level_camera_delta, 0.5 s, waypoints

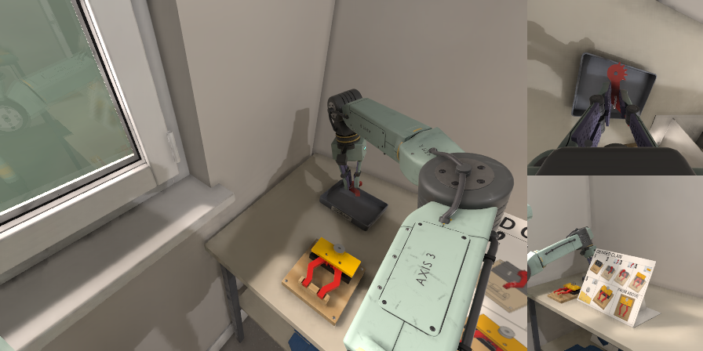R 274 491 565, 27 96 -11, 83 -29 -48, 12. Base. Camera 570, 0 64 77, 100 0 0

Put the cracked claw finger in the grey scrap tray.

R500500500535620486488 B500500500
